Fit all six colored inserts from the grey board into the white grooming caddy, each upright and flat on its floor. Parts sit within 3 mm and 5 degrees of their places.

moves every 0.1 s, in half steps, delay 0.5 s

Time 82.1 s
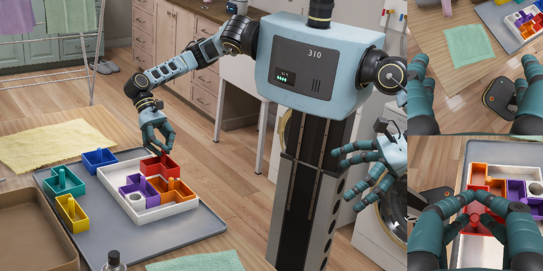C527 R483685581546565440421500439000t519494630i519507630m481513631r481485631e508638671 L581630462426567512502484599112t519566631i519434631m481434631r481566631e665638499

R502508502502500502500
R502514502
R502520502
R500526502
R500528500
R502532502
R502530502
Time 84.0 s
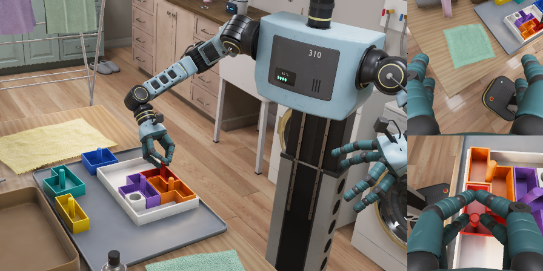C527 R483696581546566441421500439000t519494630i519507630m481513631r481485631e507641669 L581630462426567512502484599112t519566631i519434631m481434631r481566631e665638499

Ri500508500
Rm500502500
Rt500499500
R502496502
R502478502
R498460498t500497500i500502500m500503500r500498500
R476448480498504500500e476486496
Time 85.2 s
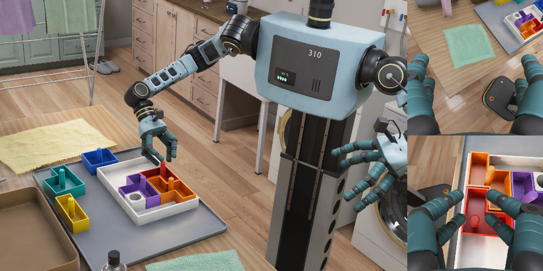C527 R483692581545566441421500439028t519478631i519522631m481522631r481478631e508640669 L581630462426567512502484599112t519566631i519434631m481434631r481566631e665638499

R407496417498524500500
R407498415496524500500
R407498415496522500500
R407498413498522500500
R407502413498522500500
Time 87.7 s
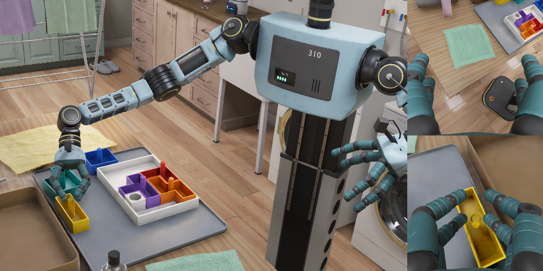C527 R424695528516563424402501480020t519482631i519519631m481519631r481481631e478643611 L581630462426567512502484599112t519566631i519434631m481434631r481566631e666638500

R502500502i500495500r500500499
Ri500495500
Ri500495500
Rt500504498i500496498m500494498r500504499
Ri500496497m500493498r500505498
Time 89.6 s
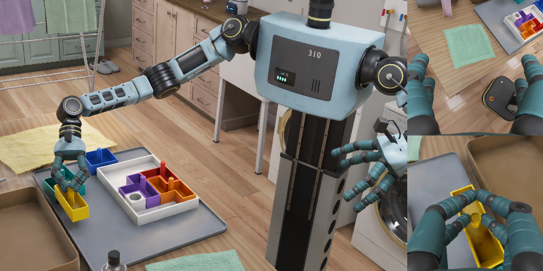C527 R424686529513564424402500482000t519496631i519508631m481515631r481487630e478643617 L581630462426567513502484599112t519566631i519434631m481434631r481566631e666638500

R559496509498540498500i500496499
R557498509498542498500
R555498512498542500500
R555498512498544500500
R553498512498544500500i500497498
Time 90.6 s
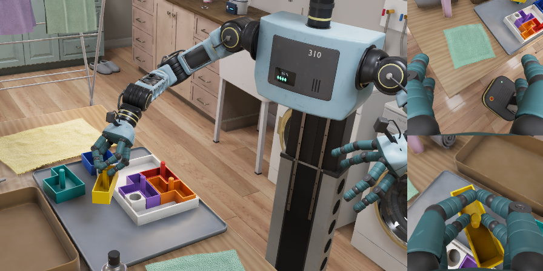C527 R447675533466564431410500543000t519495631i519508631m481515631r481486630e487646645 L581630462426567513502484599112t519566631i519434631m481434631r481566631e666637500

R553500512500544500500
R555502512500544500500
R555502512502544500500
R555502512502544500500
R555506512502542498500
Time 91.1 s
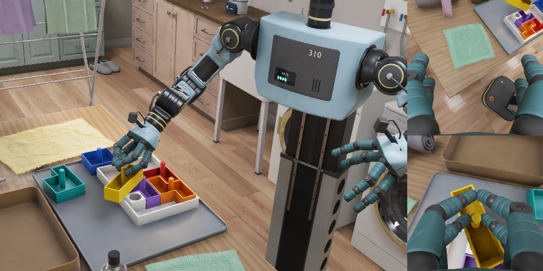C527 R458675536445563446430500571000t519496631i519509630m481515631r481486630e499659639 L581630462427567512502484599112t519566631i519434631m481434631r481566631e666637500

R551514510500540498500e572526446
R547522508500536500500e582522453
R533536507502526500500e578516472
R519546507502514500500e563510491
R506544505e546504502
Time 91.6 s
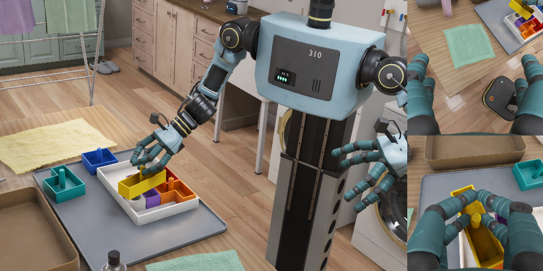C527 R470675539429563467458500591000t519496631i519509630m481515631r481486630e511667628 L581630462426567512502484599112t519566631i519434631m481434631r481566631e666637499

R502532504e532502503
R500516502
hold
hold
hold
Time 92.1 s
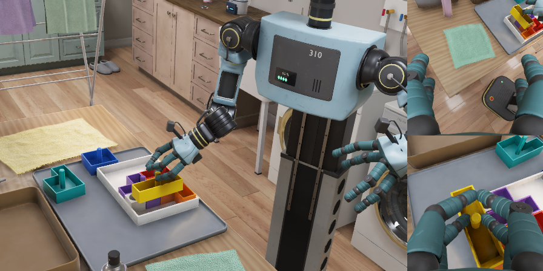C527 R479681540424563486482500598000t519496631i519509630m481515631r481486630e527672620 L581630461426567512502484599112t519566631i519434631m481434631r481566631e666637500

R498502504
R498508504
R498516504
R498522504
R498526504
R500530504
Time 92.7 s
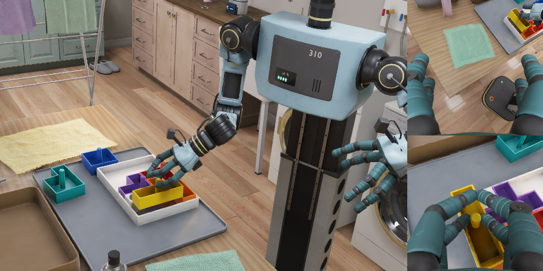C527 R479685540424563486482500598000t519496631i519509630m481515631r481486630e531672621 L581630462426567513502484599112t519566631i519434631m481434631r481566631e665637499

R500532502
R500532502500500500500
R500526502
R500520502
hold
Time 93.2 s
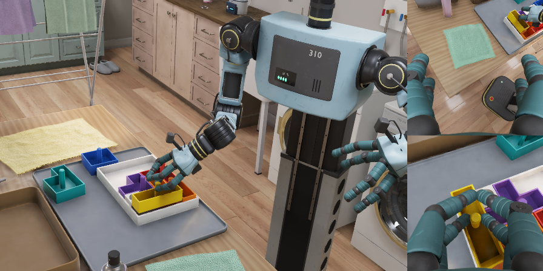C527 R479689541424563486482500598000t519496631i519509630m481515631r481486630e531672622 L581630462426567513502484599112t519566631i519434631m481434631r481566631e665637499

hold
hold
hold
hold
R498500504
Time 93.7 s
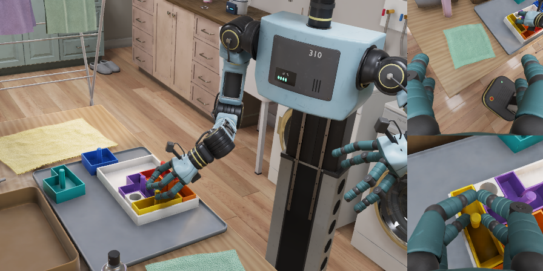C527 R479696541424563486482500598000t519496631i519509630m481515631r481486630e532672623 L581630462426567513502484599112t519566631i519434631m481434631r481566631e665637499

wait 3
Rr500504499
Rt500497499i500500499m500498499r500502499
Rt500489500i500508500m500503500r500496500
Rt500484501i500513501m500506501r500493501
Rt500486501m500506500r500493501
Rt500493500
Rm500502500r500498500
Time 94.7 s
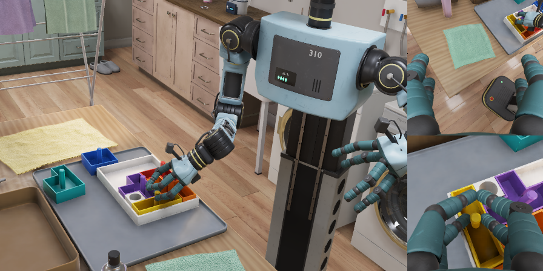C527 R479696541424563486482500598000t519496631i519509630m481514631r481486630e532672623 L581630462426567513502484599112t519566631i519434631m481434631r481566631e665637499

Ri500501500
R500496502
R500480502
R494460504500502500500t500498500i500502500m500503500r500497500
R471448512500508500500e485500483
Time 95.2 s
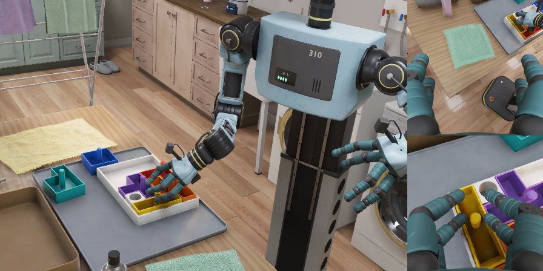C527 R479696541424563486482500598024t519480631i519520631m481520631r481480631e532672623 L581630462426567513502484599112t519566631i519434631m481434631r481566631e665637499

R442448523500516498500t500498500m500502500r500498500e474500476
R410458531500526498500e467500469
R393472539500530496500e465498463
R385484541500534496500e461494461
R383492544500534496500e455492462
R381496544500534496500e451488460
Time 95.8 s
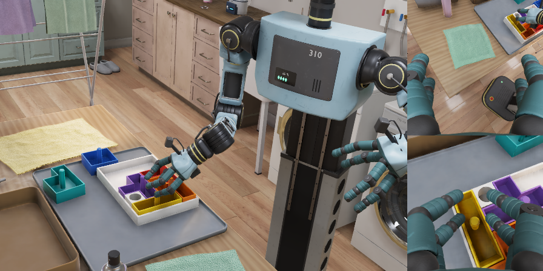C527 R477691541424564487484500599029t519477631i519523631m481523631r481477631e531672622 L581630462426567513502484599112t519566631i519434631m481434631r481566631e665637499

R381498544500534496500e446486458
R379498544500536498500e442480457
R379500544500534498500e438476455
R379502544500534496500e436470455
R383506544498534496500e434464457
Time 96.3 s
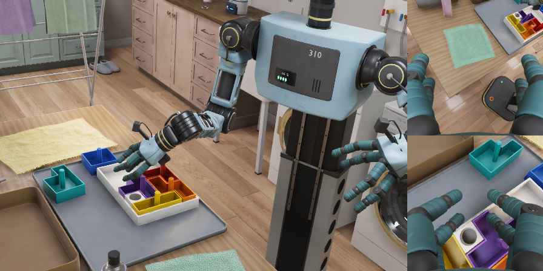C527 R454685549425566505506500600030t519476631i519523631m481523631r481477631e523671615 L581630462426567512502484599112t519566631i519434631m481434631r481566631e666637500

R391512541498532498500e434460459
R405520536498528498500e441458465
R428526528498520498500
R453528520498512500500
R477520512498506500500
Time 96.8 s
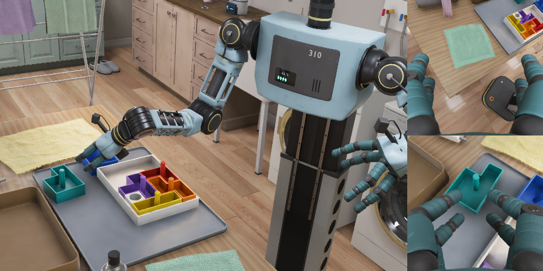C527 R427685559431568525533499594030t519476631i519523631m481523631r481477631e510667605 L581630462426567512502484599112t519566631i519434631m481434631r481566631e666638500

hold
hold
R500500502
hold
R500502502
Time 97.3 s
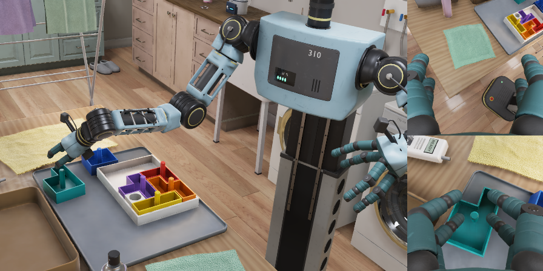C527 R407689567439570537551499586030t519476631i519523631m481523631r481477631e498659598 L581630462426567512502484599112t519566631i519434631m481434631r481566631e666638500

R500512502
R500522502500500502500t500505500i500495500m500495500r500505500
R502528500
R502530500t500505500i500495500m500495500r500505500
R500524502t500505500i500495500m500495500r500505500
R500516502t500505500i500495500m500495500r500505500
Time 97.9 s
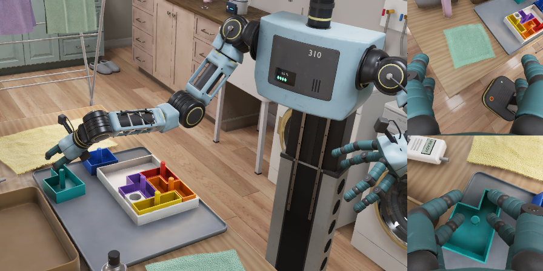C527 R406691567439570537552500585030t519476631i519523631m481523631r481477631e497658597 L581630462426567512502484599112t519566631i519434631m481434631r481566631e666638500

R500508504t500505500i500495500m500495500r500505500
Rt500505500i500495500m500495500r500505500
R500500502t500505500i500495500m500499500r500501500
Rt500505500i500495500
Rt500505500i500495500
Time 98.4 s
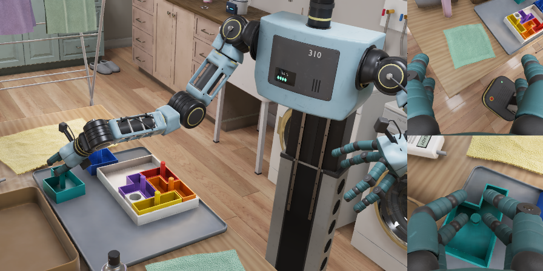C527 R406697567439570537552500585019t519483631i519518631m481518631r481482631e498658597 L581630462426567512502484599112t519566631i519434631m481434631r481566631e666638500

Rt500505500i500495500
Rt500501500i500498499m500497499r500503499
Rt500502498i500494497m500492497r500508497
Rt500505497i500490495m500487495r500513495
Rt500507496i500488494m500486494r500514494
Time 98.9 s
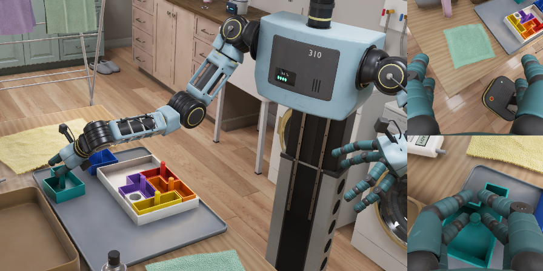C527 R406698567439570537552500585002t519491631i519510631m481515632r481485632e498658597 L581630462426567512502484599112t519566631i519434631m481434631r481566631e666638500

Rt500501499i500497498m500495498r500506498
Ri500498499r500505498
hold
Rm500494498
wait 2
R500488502
R502472502
R502446504
R504426504502496500500
R508428505502482500500
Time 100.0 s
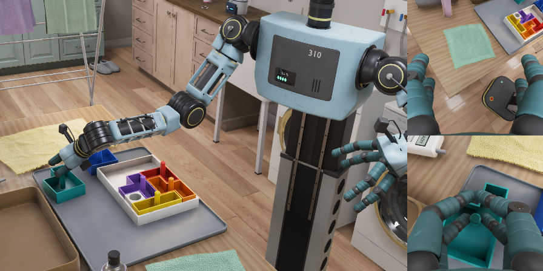C527 R406698567439570537552500585000t519493630i519506630m481514631r481486631e498659597 L581630462426567512502484599112t519566631i519434631m481434631r481566631e666638500

R515444507500468500500
R521466508500458500500e517526559
R523480508500456500500
R523492508500454500500
R523498508500454500500
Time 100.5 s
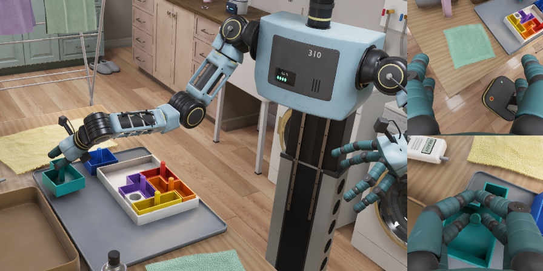C527 R406690567438570537551500586000t519493630i519506630m481514631r481486631e498659597 L581630462426567513502484599112t519566631i519434631m481434631r481566631e666638500

R521498508500454500500
R521498508500454500500
R521500508500454500500e514504569
R523500508500454500500e510498571
R523500508500454500500
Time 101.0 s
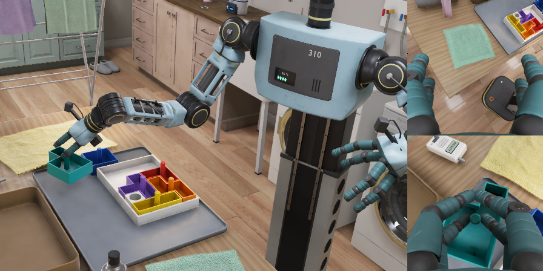C527 R411682568430570517523500597000t519493630i519506630m481514631r481486631e502664610 L581630462426567513502484599112t519566631i519434631m481434631r481566631e666637500

R523498508500454500500
R523498508498454500500
R523498506498454500500
R523500506500454500500
R523498508500454500500
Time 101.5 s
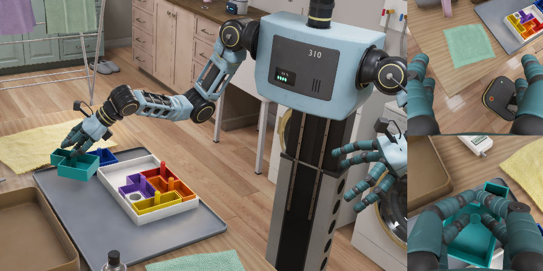C527 R415682568429570491487499599000t519493630i519506630m481514631r481486631e506666625 L581630462426567513502484599112t519566631i519434631m481434631r481566631e666638500

R523500508500454500500e491470561
R523500508500454500500
R523500508500454500500
R523498508500454500500
R523498508500454500500
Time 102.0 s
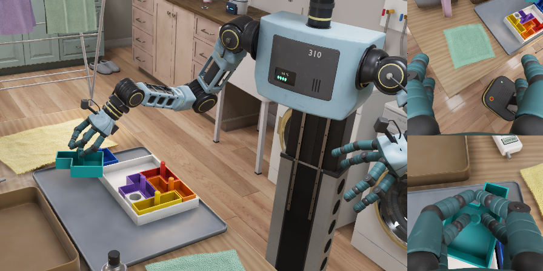C527 R421682569437569466452500588000t519493630i519506630m481514631r481486631e508663639 L581630462426567513502484599112t519566631i519434631m481434631r481566631e666637500

R523498508500454500500
R523498508500454498500
R525498508500454498500
R525498506498452500500
R525500506500452500500
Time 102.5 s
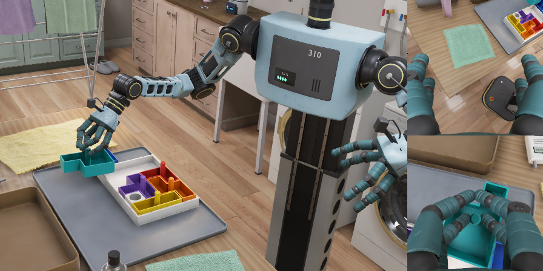C527 R426682570453570446424499565000t519493630i519506630m481514631r481486631e506656652 L581630462426567513502484599112t519566631i519434631m481434631r481566631e665638499

R523498506500454500500
R525498508500454500500
R525498508500454500500
R525500508500452500500
R525498508500452500500
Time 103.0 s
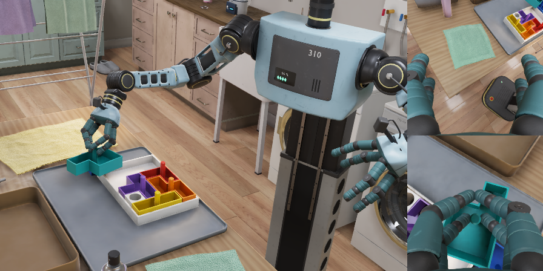C527 R431682571473570434407500537000t519493630i519506630m481514631r481486631e503650657 L581630462426567512502484599112t519566631i519434631m481434631r481566631e665638499

R525498508500454500500
R525498508500454500500
R525498508500454500500
R525498508500454500500
R525498506500454500500
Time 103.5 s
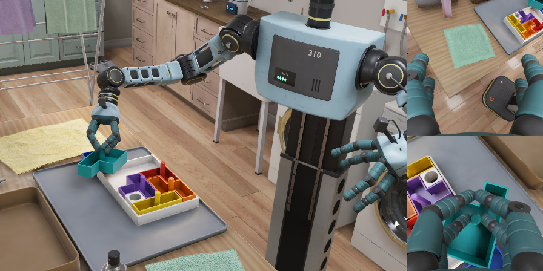C527 R438682572502570428400499497000t519493630i519506630m481514631r481486631e498647657 L581630462426567512502484599112t519566631i519434631m481434631r481566631e665638499

R525500508502454500500
R525500508502454500500
R523502508500456500500
R521504506500458500500
R519508507500466500500
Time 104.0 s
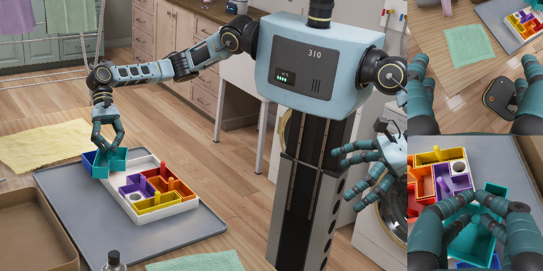C527 R444682573527569433408499461000t519493630i519506630m481514631r481486631e492644654 L581630462426567512502484599112t519566631i519434631m481434631r481566631e666638499

R514512505500472500500
R510514505500482500500
R508514503500490500500
hold
R504504502500498500500
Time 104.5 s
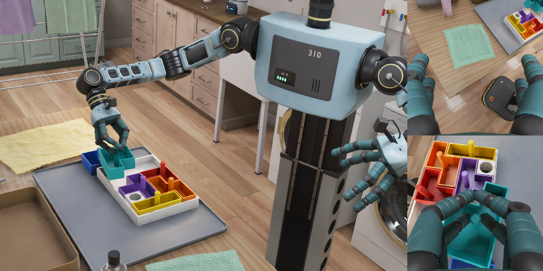C527 R449682575549569447427499432000t519493630i519506630m481514631r481486631e485641648 L581630462426567512502484599112t519566631i519434631m481434631r481566631e666638500

hold
hold
hold
hold
hold
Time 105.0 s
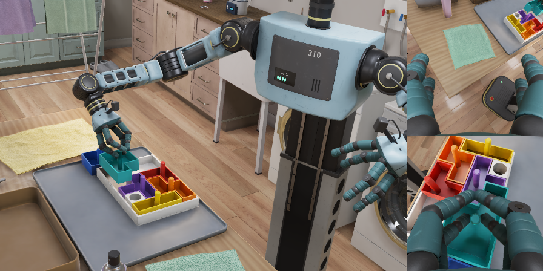C527 R451685576556569454437499422000t519493630i519506630m481514631r481486631e483642645 L581630462426567512502484599112t519566631i519434631m481434631r481566631e666638500

R502498500
hold
hold
R502498502
hold
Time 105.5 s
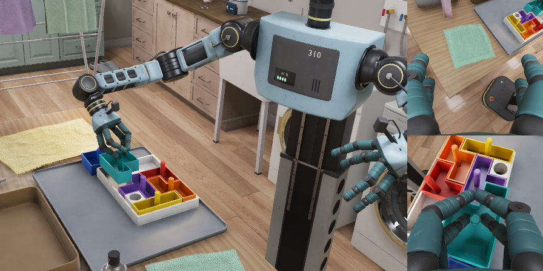C527 R451686576556569455438500422000t519493630i519506630m481514631r481486631e483642644 L581630462426567512502484599112t519566631i519434631m481434631r481566631e666638500

hold
R504498500504502506500
R504498500509502509500
R504500500507502509500
R504504502
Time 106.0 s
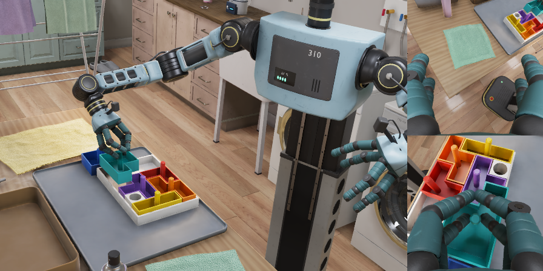C527 R451686576556569455438500422000t519493630i519506630m481514631r481486631e483642644 L581630462426567512502484599112t519566631i519434631m481434631r481566631e666638500

R502512502500500502500
R502520502
R500526502
R502530502
R502530500
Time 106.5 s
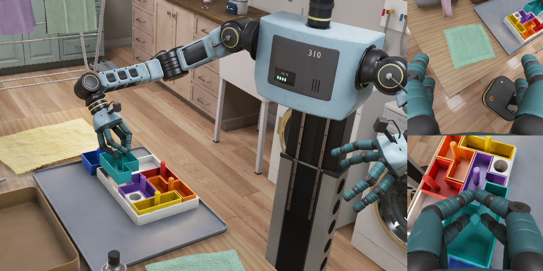C527 R452686576553573457437500423000t519493630i519506630m481514631r481486631e484641646 L581630462426567512502484599112t519566631i519434631m481434631r481566631e666638500

R502530500
R502524500
R502518502
R502510502
hold
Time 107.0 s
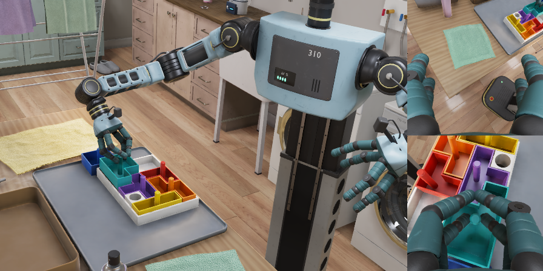C527 R452691576553573457437500422000t519493630i519506630m481514631r481486631e484642645 L581630462426567512502484599112t519566631i519434631m481434631r481566631e666638500

hold
hold
hold
R500498502t500498500i500502500m500497499r500502499
Rt500491501i500509501m500503500r500497500
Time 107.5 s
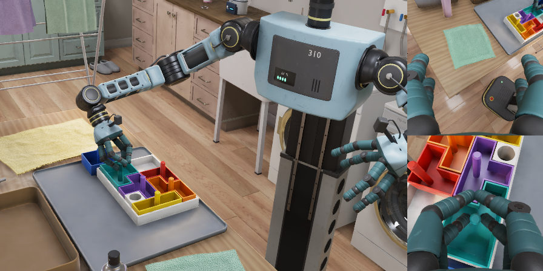C527 R452696575552573457437500423000t519493630i519506630m481514631r481486631e485644643 L581630462426567512502484599112t519566631i519434631m481434631r481566631e666638500

Rt500487501i500514501m500506500r500493500
Rt500489501m500507500r500493500
Rm500505500r500495500
Rr500498500
hold
R502496502
R502480502
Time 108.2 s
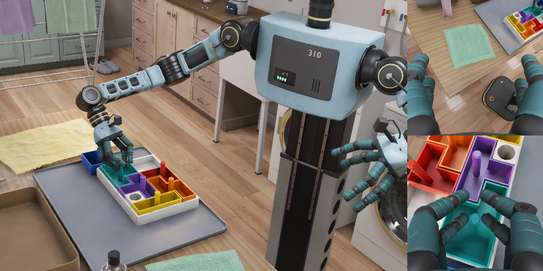C527 R452696576552573457437500423017t519483631i519516631m481518631r481482631e485644643 L581630462426567512502484599112t519566631i519434631m481434631r481566631e666638500

R500460502500502500500t500497500i500503500m500502500r500497500
R495446508500510500500
R489446517500522500500r500498500
R482458526500532500500
R478472530500538498500
R474484530500540498500e523492538
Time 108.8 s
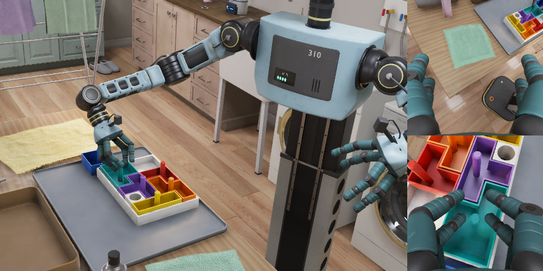C527 R452695576552574457437500423025t519479631i519521631m481521631r481479631e485644644 L581630462426567512502484599112t519566631i519434631m481434631r481566631e666638500

R474492530500540500500
R474496530500542500500
R474500530500542500500
R477500532500542500500
R477500532500540500500
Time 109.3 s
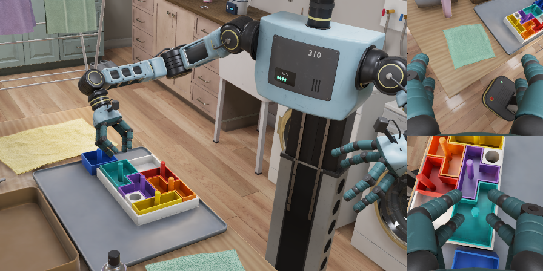C527 R448685579544574449424500435031t519476631i519524631m481523631r481477631e487641651 L581630462426567513502484599112t519566631i519434631m481434631r481566631e666638500

R475498532500542500500
R474498530500542500500
R475500532500542500500
R475500532500542500500
R475502532500542500500
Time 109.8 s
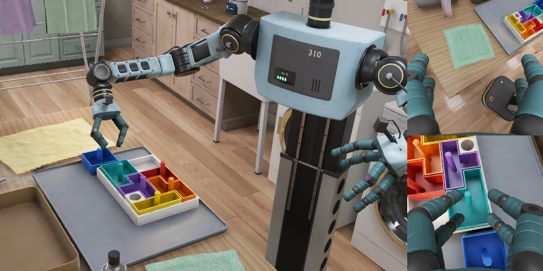C527 R442684585525574437407500463031t519476631i519524631m481523631r481477631e494642659 L581630462426567513502484599112t519566631i519434631m481434631r481566631e665637500

R476506530500540500500
R478512528500538500500
R480518526500534500500
R484526521500526500500
R489530515502518502500
